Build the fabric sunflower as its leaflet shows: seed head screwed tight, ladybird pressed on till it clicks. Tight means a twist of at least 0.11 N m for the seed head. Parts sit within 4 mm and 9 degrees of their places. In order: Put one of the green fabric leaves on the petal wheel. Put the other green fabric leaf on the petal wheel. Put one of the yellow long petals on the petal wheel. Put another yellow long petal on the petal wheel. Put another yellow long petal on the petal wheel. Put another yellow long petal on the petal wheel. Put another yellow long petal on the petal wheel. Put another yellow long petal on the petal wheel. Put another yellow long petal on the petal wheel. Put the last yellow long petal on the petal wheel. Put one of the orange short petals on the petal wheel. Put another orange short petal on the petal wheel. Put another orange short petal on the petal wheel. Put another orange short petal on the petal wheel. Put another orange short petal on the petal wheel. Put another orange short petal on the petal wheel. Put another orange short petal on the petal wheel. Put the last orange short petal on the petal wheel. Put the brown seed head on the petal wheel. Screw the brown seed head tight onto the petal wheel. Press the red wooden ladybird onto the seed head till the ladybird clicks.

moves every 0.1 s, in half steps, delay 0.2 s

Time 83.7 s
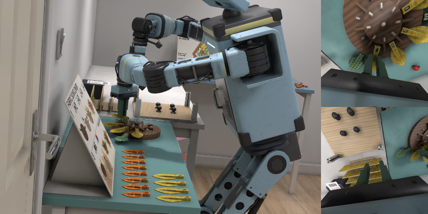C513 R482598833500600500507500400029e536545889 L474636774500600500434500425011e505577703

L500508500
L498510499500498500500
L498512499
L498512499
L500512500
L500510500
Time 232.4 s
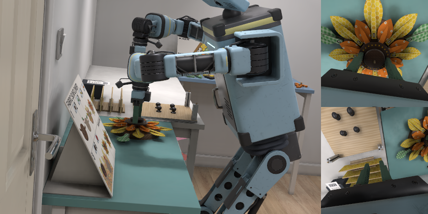C513 R482598833499600500507500400029e536545889 L490635761500600499513500599066e501566685

L497470497
L485454495500488500500
L461460489500458500500
L442476485500430500500
L441488482500418500500e499492497
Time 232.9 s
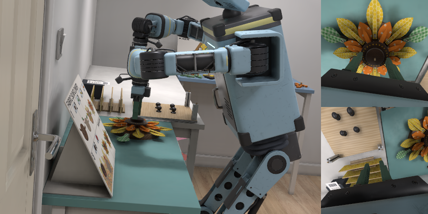C513 R482598833499600500507500400029e536545889 L487628760500600500505500600066e500563684

L446496484500416500500e500494500
L450498485500416500500e499502502
L452500486500416500500e501504504
L452500486500414500500e501504504
L448498487502414501500e499502508
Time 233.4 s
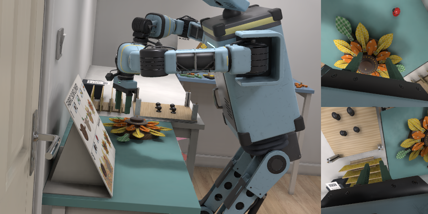C513 R482598833499600500507500400029e536545889 L473626756500600499439501580066e500562684

L446502484500416500500e500504513
L435500480500426500500e500502519
L419504477500450500500e500500532
L411514475500472500500e501502549
L423532479e504510556
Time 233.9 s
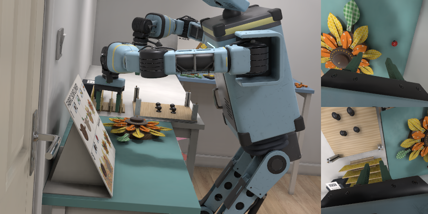C513 R482598833499600500507500400029e536545889 L455626750501600500400501508066e500563689

L442550485e511520563
L467552491e511524550
L488542498e510520527
L498528499e505512510
L499510502499500502500
